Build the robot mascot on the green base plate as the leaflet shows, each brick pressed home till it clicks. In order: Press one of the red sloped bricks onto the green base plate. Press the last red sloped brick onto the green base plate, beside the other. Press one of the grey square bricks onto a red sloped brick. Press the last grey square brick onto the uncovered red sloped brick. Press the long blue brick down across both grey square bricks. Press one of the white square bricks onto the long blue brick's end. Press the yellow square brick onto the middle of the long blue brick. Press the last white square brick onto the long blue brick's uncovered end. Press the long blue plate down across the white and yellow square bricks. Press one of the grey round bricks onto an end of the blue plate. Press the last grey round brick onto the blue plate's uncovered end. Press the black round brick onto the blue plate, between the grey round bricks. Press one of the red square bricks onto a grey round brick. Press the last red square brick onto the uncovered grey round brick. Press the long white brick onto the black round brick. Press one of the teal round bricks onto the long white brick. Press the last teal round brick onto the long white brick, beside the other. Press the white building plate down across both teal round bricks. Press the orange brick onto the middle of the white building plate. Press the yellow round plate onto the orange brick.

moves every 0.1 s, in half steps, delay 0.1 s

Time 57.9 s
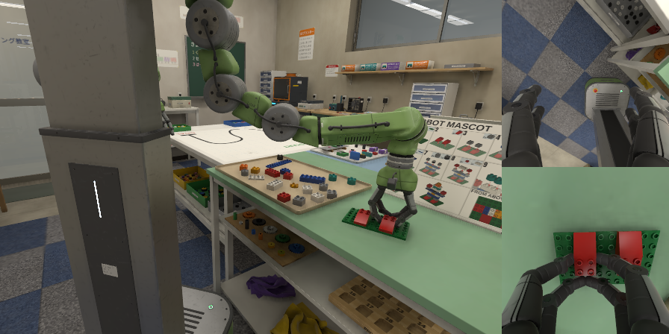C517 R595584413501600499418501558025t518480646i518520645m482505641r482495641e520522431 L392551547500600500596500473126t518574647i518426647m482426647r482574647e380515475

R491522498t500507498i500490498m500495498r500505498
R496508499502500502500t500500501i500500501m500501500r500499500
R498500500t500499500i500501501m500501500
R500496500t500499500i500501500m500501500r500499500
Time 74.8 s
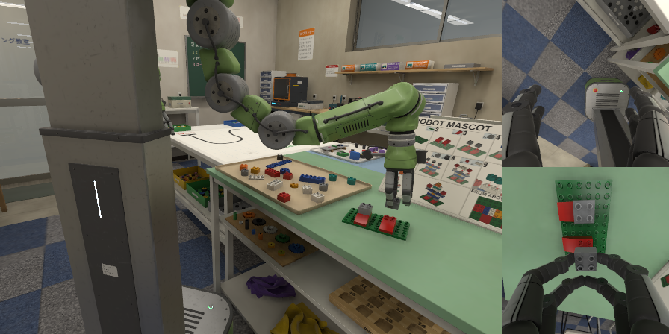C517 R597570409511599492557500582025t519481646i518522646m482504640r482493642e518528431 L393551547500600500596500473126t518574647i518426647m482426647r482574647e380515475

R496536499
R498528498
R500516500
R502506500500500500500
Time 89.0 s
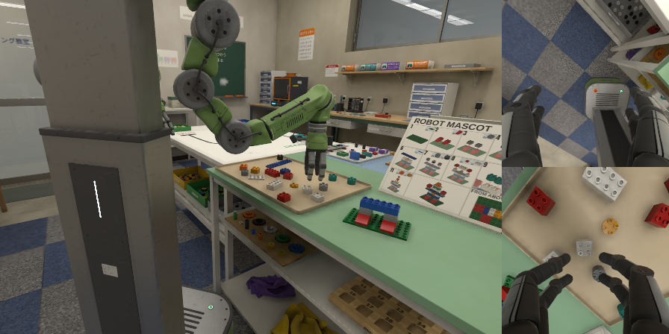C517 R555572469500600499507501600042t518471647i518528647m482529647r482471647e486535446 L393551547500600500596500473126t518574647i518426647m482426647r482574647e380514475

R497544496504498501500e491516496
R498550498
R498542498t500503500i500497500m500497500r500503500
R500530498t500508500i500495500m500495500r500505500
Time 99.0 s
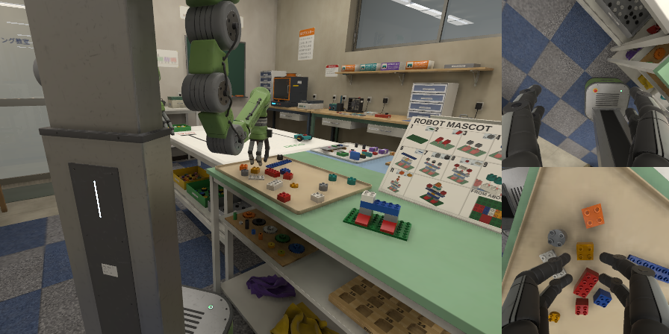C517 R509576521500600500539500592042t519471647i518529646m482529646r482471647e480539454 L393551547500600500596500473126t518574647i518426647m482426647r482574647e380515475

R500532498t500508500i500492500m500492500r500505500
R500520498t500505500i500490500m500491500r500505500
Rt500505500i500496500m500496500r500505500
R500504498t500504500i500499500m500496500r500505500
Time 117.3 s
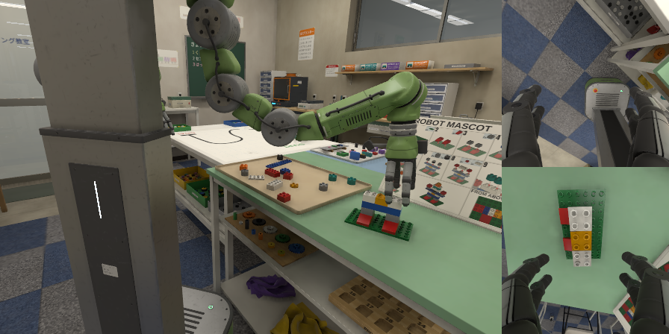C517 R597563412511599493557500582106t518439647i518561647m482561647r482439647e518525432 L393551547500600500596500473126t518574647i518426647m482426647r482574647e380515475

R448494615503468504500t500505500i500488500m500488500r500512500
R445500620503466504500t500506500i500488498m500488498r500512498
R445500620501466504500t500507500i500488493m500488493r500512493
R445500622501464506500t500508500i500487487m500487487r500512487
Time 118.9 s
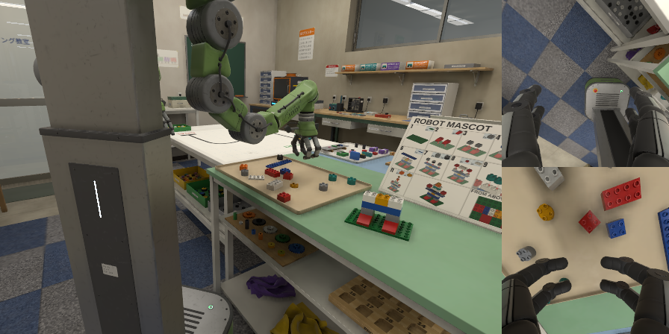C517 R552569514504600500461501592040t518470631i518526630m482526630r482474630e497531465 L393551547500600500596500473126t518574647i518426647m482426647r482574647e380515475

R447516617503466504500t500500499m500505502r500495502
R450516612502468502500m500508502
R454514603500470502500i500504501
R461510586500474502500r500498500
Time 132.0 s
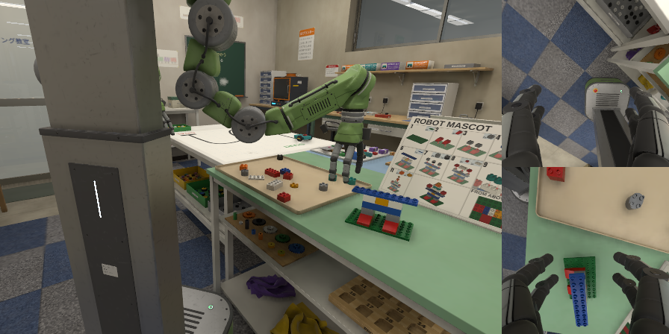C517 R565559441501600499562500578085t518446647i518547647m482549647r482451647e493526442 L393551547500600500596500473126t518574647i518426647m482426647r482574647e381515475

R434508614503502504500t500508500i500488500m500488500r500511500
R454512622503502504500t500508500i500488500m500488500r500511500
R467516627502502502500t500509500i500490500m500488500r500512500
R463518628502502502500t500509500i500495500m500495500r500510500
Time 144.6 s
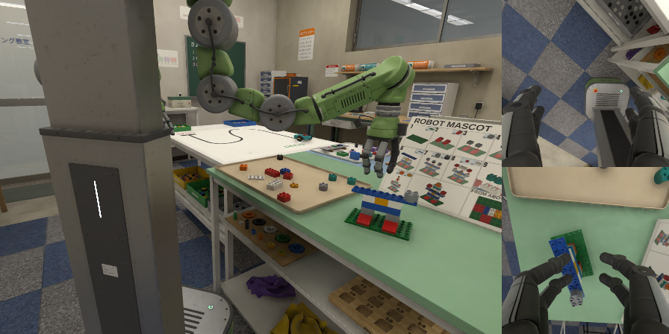C517 R589554432501600500576500565042t518471647i518530647m482529647r482471647e517516437 L393551547500600500596500473126t518574647i518426647m482426647r482574647e380515475

R443512608500504502500
R442524606500506502500
R443536602502506502500
R450546592502506502500
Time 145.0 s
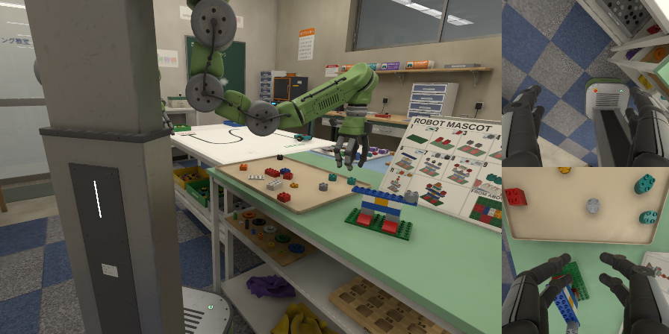C517 R577558454501600499578500562042t518471646i518530647m482529647r482471647e506521445 L393551547500600500596500473126t518574647i518426647m482426647r482574647e381515475

R457550578
R464546565502504502500
R472538551
R477530537
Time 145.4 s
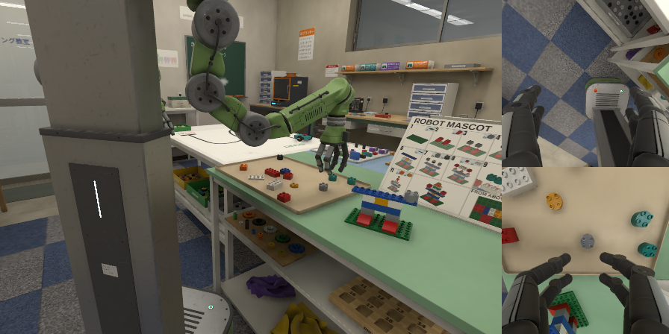C517 R569568470500600499580500559042t518471646i518530647m482529647r482471647e500530449 L393551547500600500596500473126t518574647i518426647m482426647r482574647e380515475

R483522526500502500500
R491510514
hold
hold
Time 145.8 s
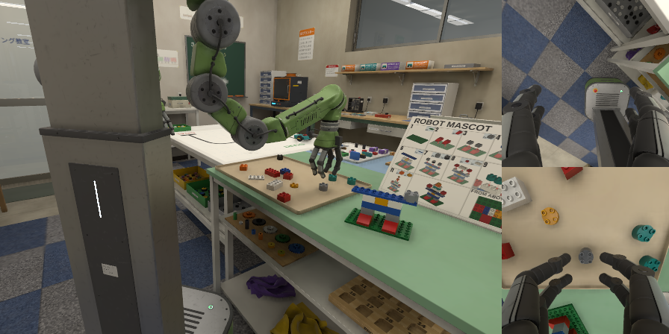C517 R566572475500600499581501559042t518471646i518530647m482529647r482471647e498533450 L393551547500600500596500473126t518574647i518426647m482426647r482574647e381515475

R498498498
R498502498t500503500i500497500m500497500r500503500
R498520498502500500500t500505500i500495500m500494500r500506500
R500540500t500505500i500495500
R500546500502500500500t500504500i500495500m500495500r500505500
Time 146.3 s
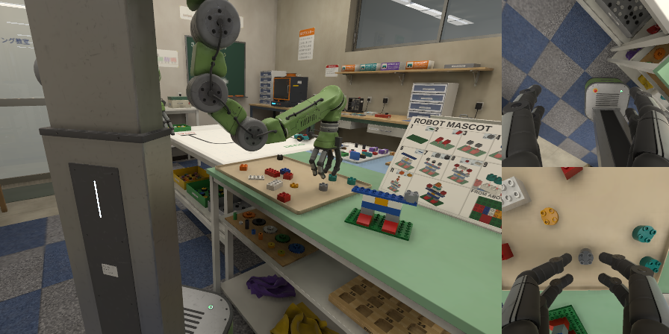C517 R566573475500600500581500559037t518474646i518527647m482527647r482473647e497534450 L393551547500600500596500473126t518574647i518426647m482426647r482574647e380515475

R500542498t500503500i500495499m500495499r500505499
R500530498i500498500m500498500r500502500
R498518498t500505500i500495500m500495500r500505500
R498508498
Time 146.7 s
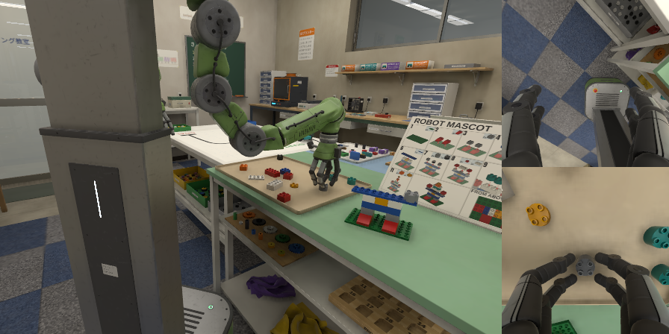C517 R566583475500600500581500559027t518479646i518522646m482521647r482479647e496538450 L393551547500600500596500473126t518574647i518426647m482426647r482574647e380515475

R498504498t500505500i500495500m500495500r500505500
Rt500505500i500495500m500495500r500505500
Rt500505500i500495500m500495500r500505500
Rt500505500i500495500m500495500r500505500
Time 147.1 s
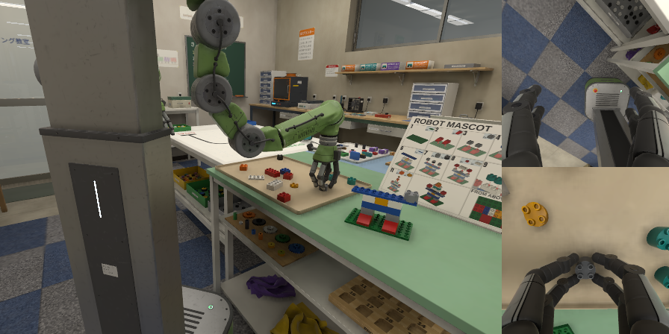C517 R566584475500600501581500559015t518485646i518516647m482516647r482484647e496539449 L393551547500600500596500473126t518574647i518426647m482426647r482574647e380515475

Rt500505500i500495500m500495500r500505500
Rt500499500i500495500m500499500r500501500
Rt500503499i500495498m500494498r500505498
R500496498t500506497i500491496m500489495r500510495
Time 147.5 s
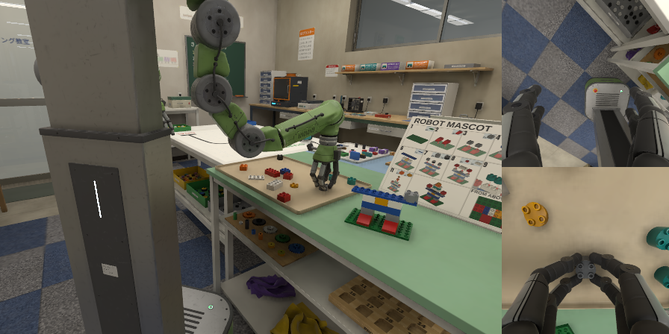C517 R566584475500600501581500559009t518488647i518513647m482514648r482487647e496539449 L393551547500600500596500473126t518574647i518426647m482426647r482574647e380515475

R500480498t500510495i500488494m500486493r500515493
R499460496t500508496m500487494
R501436484500496500500t500507497i500489495r500513495
R503420467500490500500
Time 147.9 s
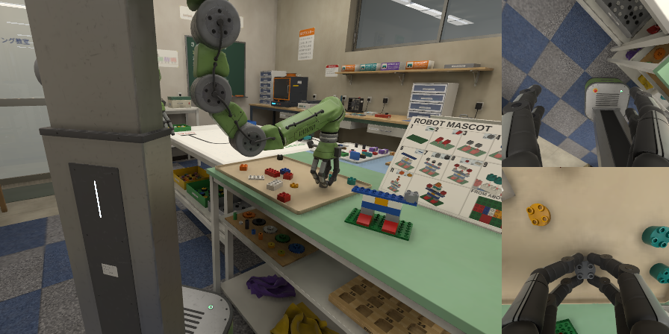C517 R566580475500600501581500559004t519490645i518510646m482510645r482489646e496537450 L393551547500600500596500473126t518574647i518426647m482426647r482574647e380515475

R510412441500484500500
R517412415500480502500
R521424394500480502500
R521438383498480500500
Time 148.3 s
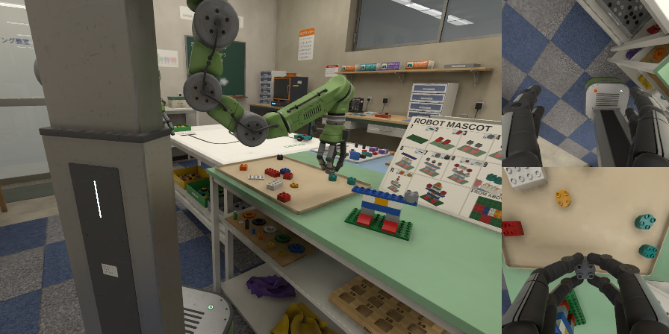C517 R569563464500600501575499567004t519490645i518510645m482510645r482489646e498528447 L393551547500600500596500473126t518574647i518426647m482426647r482574647e381515475

R520460379498480500500
R521476383498480500500
R518492398498482500500
R515498415498486500500
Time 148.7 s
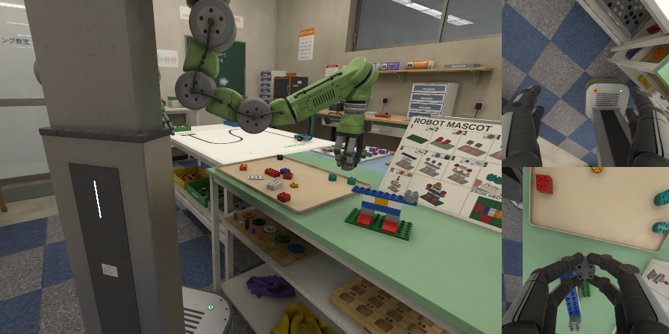C517 R574553437500600501563499578004t519490645i518510645m482510645r482489646e503518440 L393551547500600500596500473126t518574647i518426647m482426647r482574647e380515475

R511500436498490498500
R507500454
R501500475
R498498492500500500500
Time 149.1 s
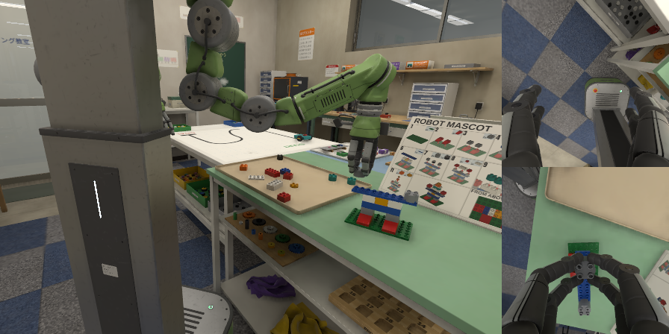C517 R576554426500600501558499581004t519490645i518510645m482510645r482489646e505517437 L393551547500600500596500473126t518574647i518426647m482426647r482574647e380515475

R498498498
hold
R498502500
R498518500498502498500
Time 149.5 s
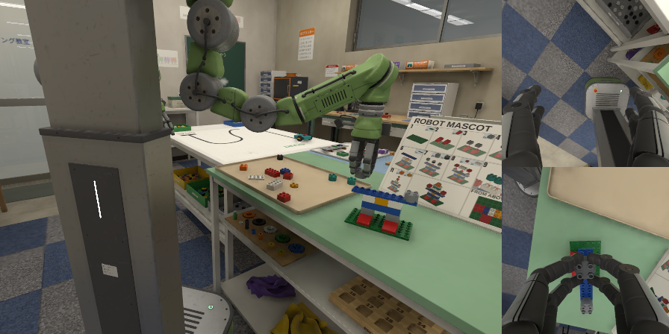C517 R576554425500600501558500581004t519490645i518510645m482510645r482489646e505517436 L393551547500600500596500473126t518574647i518426647m482426647r482574647e380515475

R498534500498504498500
R498538500
R500528500500502500500
R502516498
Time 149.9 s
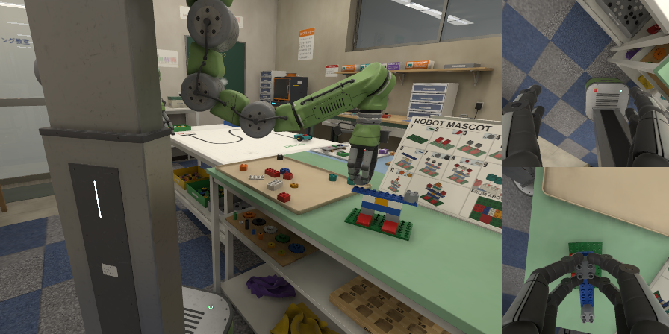C517 R576560425500600500559500580004t519490645i518510645m482510645r482489646e504522437 L393551547500600500596500473126t518574647i518426647m482426647r482574647e380515475

R502506500
R496502501
R495500503
R492500500
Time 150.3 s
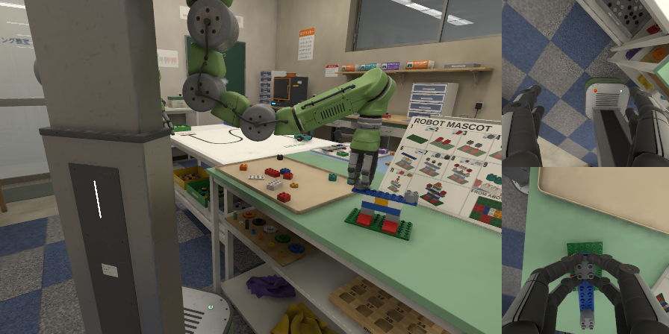C517 R577562425500600500560500580004t519490645i518510645m482510645r482489646e505523437 L393551547500600500596500473126t518574647i518426647m482426647r482574647e380515475

R493500497
R497500495
R499500494
R501500496
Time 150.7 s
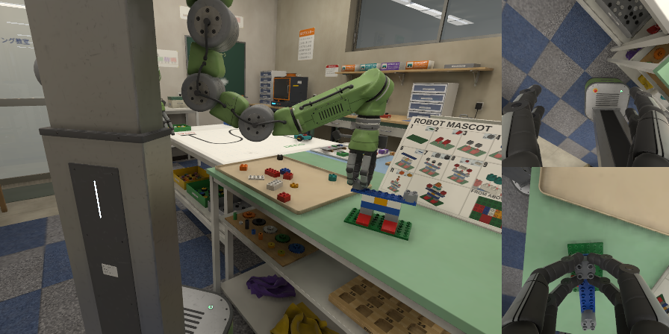C517 R576562425500600500560500580004t519490645i518510645m482510645r482489646e504523437 L393551547500600500596500473126t518574647i518426647m482426647r482574647e380515475

R504500499
R502500502
R499502504
R496504503
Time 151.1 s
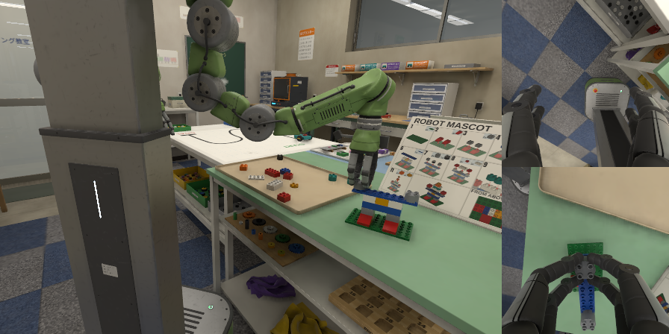C517 R577562425500600500560500580004t519490645i518510645m482510645r482489646e505523437 L393551547500600500596500473126t518574647i518426647m482426647r482574647e380515475

R496508499
R496514499
R494520499
R494522499500500502500
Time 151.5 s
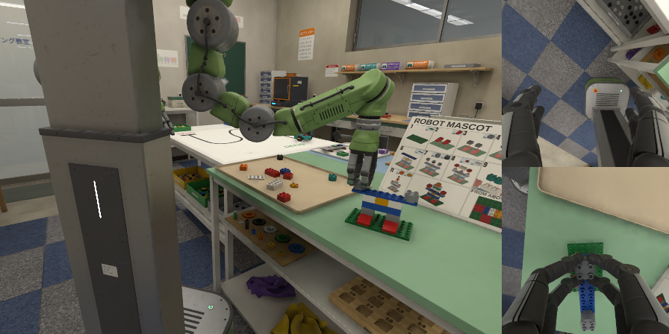C517 R577563425501600500560500580004t519491645i518510645m482510645r482489646e504524437 L393551547500600500596500473126t518574647i518426647m482426647r482574647e381515475

R494522499
R494522499501500504500
Rt499506498
R496512499500500502500t499500500i500496499m500496499r500505498
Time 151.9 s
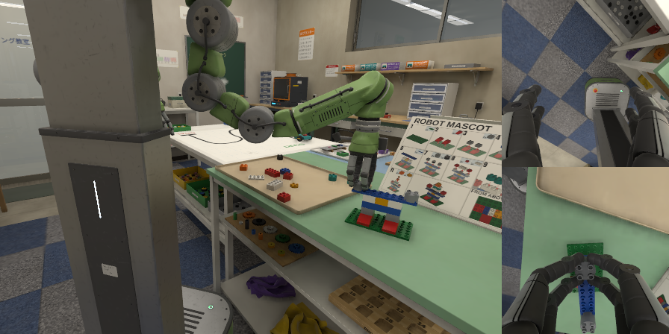C517 R577564425501600500560500580003t520491645i518510645m482510645r482490645e504525437 L392551547500600500596500473126t518574647i518426647m482426647r482574647e381515475

R496504499t499488501i500509501m500509501r500491500
R498500498t499481502i500518502m500518502r500482501
R498496498t499481502i500519502m500519502r500481502
Rm500515501
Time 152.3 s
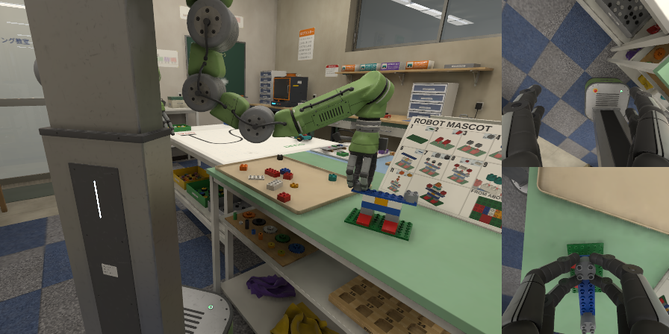C517 R576564425500600500560500580028t519477647i518521646m482520646r482479646e504524437 L393551547500600500596500473126t518574647i518426647m482426647r482574647e381515475

Rt500497500i500505500m500506500r500495500
Rm500501500
hold
R498496500
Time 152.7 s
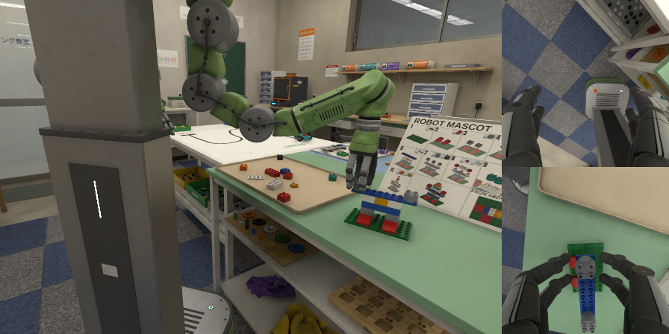C517 R576563425500600500560500580042t519471647i518529647m482530647r482471647e504524437 L393551547500600500596500473126t518574647i518426647m482426647r482574647e380515475

R498478502
R496460511
R488458541500492500500
R478468574500484500500
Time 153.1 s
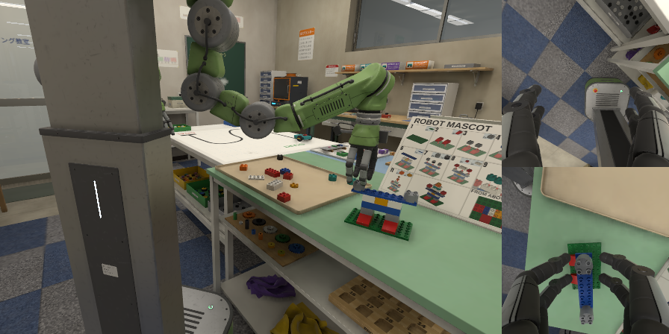C517 R576558427500600500560500580042t519471647i518529647m482529647r482471646e504522437 L393551547500600500596500473126t518574647i518426647m482426647r482574647e380515475

R472484602500478500500
R469496617500476500500
R468508623500474500500
R469512625502474502500
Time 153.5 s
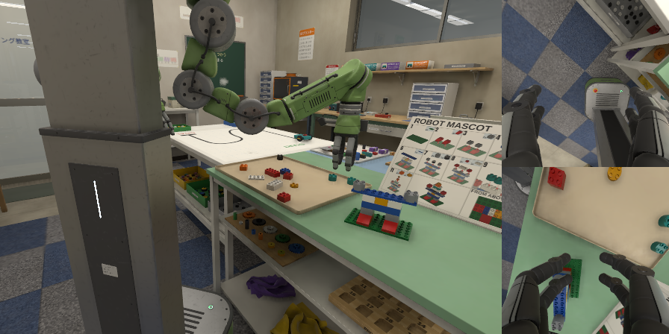C517 R569556452501600499544501590042t519471647i518529647m482529647r482471646e498520444 L393551547500600500596500473126t518574647i518426647m482426647r482574647e380515475

R469514625502474502500
R466516623502474502500
R467516625502474500500
R469516625502474500500
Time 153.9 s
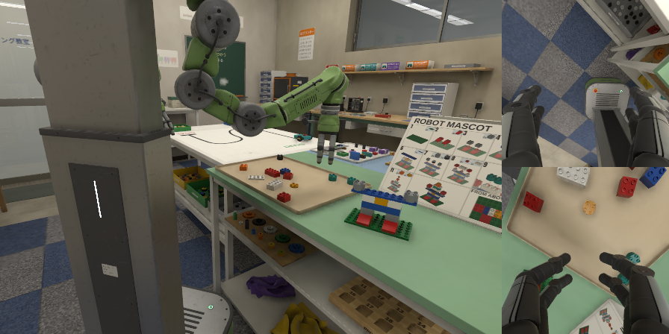C517 R563559475500600499528501596042t519471647i518529647m482529647r482471646e496523449 L393551547500600500596500473126t518574647i518426647m482426647r482574647e381515475

R469516625502474500500
R468516623502474502500
R469516625502474502500
R469516625504474499500
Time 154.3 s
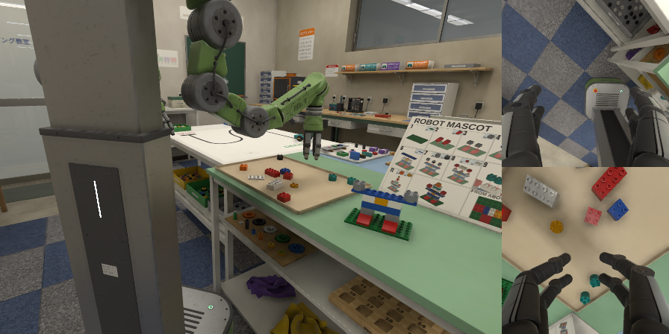C517 R557562501500600498510502600042t519471647i518529647m482529647r482471646e498525458 L393551547500600500596500473126t518574647i518426647m482426647r482574647e381515475

R467514625504474499500
R467514625502474500500
R469514625502474500500
R469514625504474499500
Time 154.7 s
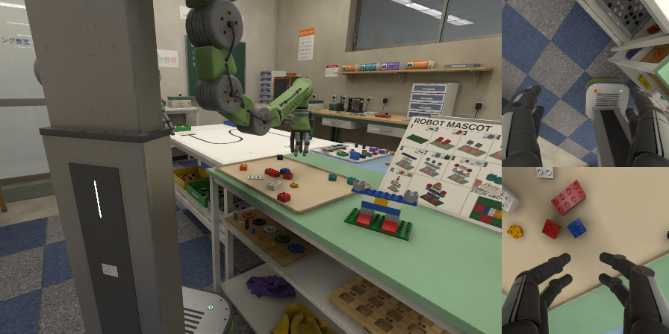C517 R550566528500600498490502600042t519471647i518529647m482529647r482471646e501526471 L393551547500600500596500473126t518574647i518426647m482426647r482574647e380515475

R469514625504474501500
R468512623504474499500
R471512616504476499500
R473510608504478499500
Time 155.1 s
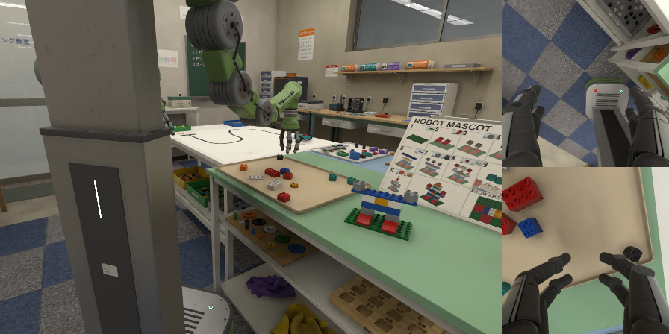C517 R543570554500600498472502596042t519471647i518529647m482529647r482471646e504522488 L393551547500600500596500473126t518574647i518426647m482426647r482574647e380515475

R476508591504482499500
R481506575504486499500
R485504556504490499500
R490502541504492499500
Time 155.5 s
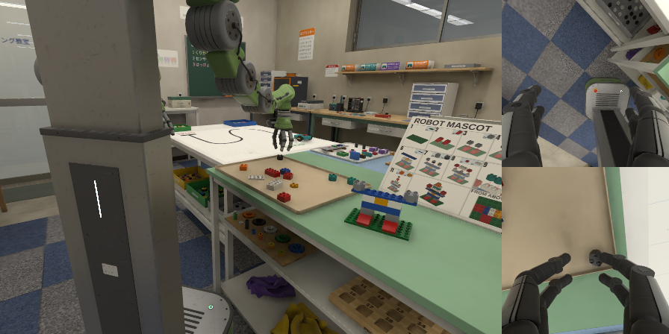C517 R538572573500600498460502592042t519471647i518529647m482529647r482471646e505509504 L393551547500600500596500473126t518574647i518426647m482426647r482574647e380515475

R496500519
hold
hold
hold
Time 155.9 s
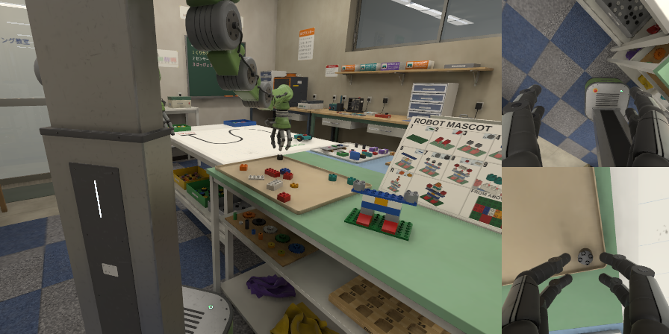C517 R538572576500600499458501591042t519471647i518529647m482529647r482471646e505507506 L393551547500600500596500473126t518574647i518426647m482426647r482574647e380515475

R500498498
R504502499501514496500
R510508498504538489500
R514514497507554484500
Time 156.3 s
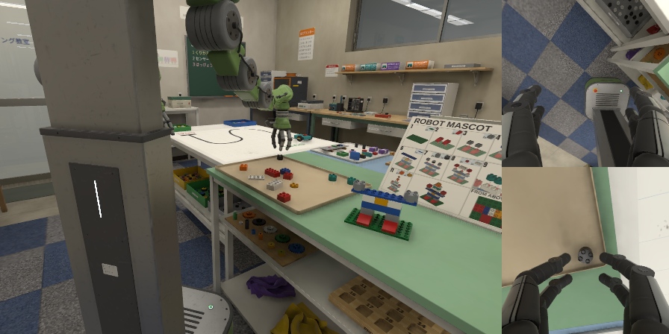C517 R539573576502600500465501594042t519471647i518529647m482529647r482471646e505508506 L393551547500600500596500473126t518574647i518426647m482426647r482574647e380515475

R516514497506560480500
R512514498503548485500
R505514497
R500520498502506498500
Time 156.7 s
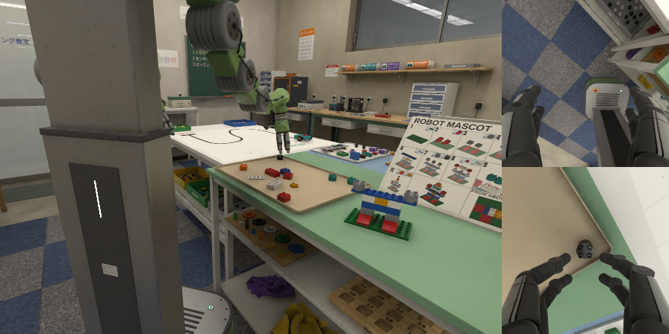C517 R542576576513599500501500600042t519471647i518529647m482529647r482471646e502511505 L393551547500600500596500473126t518574647i518426647m482426647r482574647e380515475

R498530498
R500532498t500506500i500494500m500495500r500505500
R500522498i500490500r500510500
R499514496t500506500i500495500m500495500r500505500
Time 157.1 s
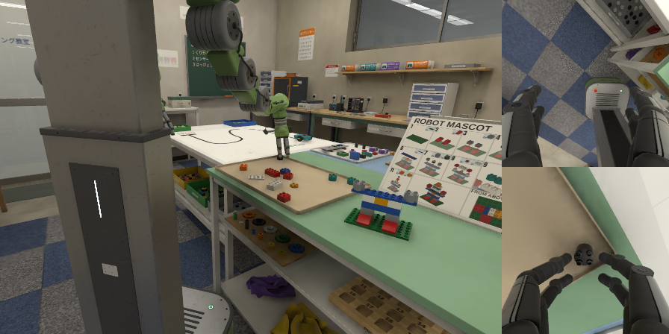C517 R542582576514599500502500600036t519474647i518527647m482527647r482473646e502511505 L393551547500600500596500473126t518574647i518426647m482426647r482574647e380515475

R500506498t500505500i500495500m500495500r500505500
Rt500501500i500499500m500495500r500503500
Rt500505498i500493498m500494498r500506498
Rt500512495i500481493m500485494r500516494
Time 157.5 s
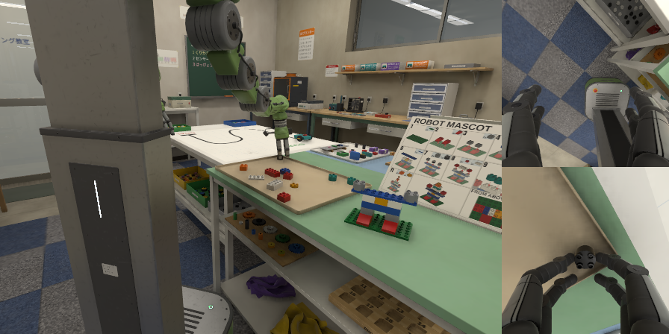C517 R542584576514599501502499600029t519478647i518522647m482520646r482480646e502511505 L393551547500600500596500473126t518574647i518426647m482426647r482574647e380515475

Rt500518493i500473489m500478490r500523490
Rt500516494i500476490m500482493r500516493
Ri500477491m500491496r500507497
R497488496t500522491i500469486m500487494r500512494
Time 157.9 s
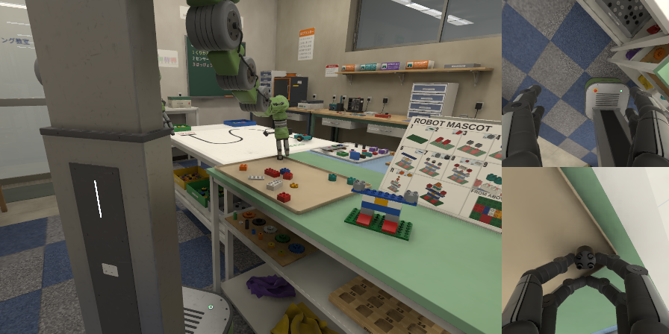C517 R542584576514599501502499600026t519479646i518521646m482507641r482495640e502511505 L393551547500600500596500473126t518574647i518426647m482426647r482574647e380515475

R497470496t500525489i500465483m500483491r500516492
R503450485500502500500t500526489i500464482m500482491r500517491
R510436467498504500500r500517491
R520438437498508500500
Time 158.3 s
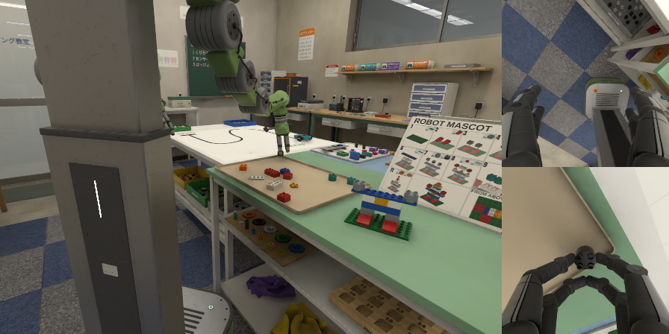C517 R542577574514599501502499600007t519488644i518511643m482506641r482496640e502513504 L393551547500600500596500473126t518574647i518426647m482426647r482574647e380515475

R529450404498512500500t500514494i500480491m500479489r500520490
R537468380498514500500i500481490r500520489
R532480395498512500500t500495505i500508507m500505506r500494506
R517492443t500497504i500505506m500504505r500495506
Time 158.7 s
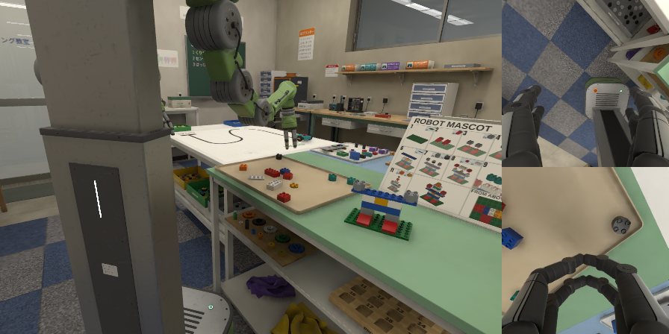C517 R549568554514599500510498599000t519493643i518503641m482506642r482496641e502522491 L393551547500600500596500473126t518574647i518426647m482426647r482574647e380515475

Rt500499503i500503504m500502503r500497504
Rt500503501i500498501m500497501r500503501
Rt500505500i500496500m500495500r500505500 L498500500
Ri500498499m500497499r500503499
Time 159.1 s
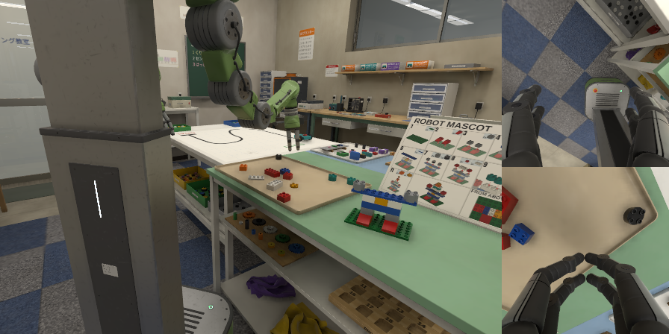C517 R550567551514599499512500599000t519492647i518507647m482507647r482493647e502524487 L393551547500600500596500473126t518574647i518426647m482426647r482574647e380515475

Rt500511494i500484492m500485492r500516492
R496498503500496500500t500513493i500481490m500482490r500518490
R486502523501482504500t500503496i500492495m500493495r500507495
R475506546500464508500t500489500i500510500m500510500r500490500
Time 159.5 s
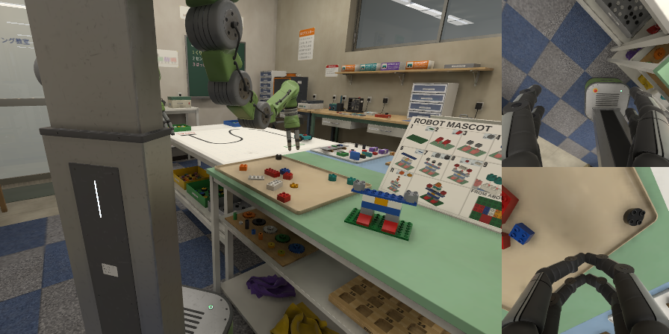C517 R550567551513599499509500600000t519494646i518505646m482506646r482495646e502524488 L393551547500600500596500473126t518574647i518426647m482426647r482574647e380515475

R463510567498446511500t500482501i500520501m500518501r500481501
R457512580499436513500t500484501m500518502r500482502
R457510578499436513500r500488501
R461508569498446511500m500505500
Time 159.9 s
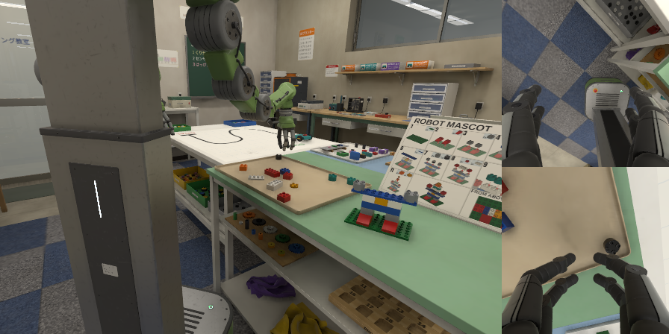C517 R542570566505600500470501595029t519477647i518522647m482522647r482478647e503518496 L393551547500600500596500473126t518574647i518426647m482426647r482574647e380515475

R470506551500462508500i500501500m500501500r500499500
R479502535501478504500
R489500517502490502500
Rt500501500
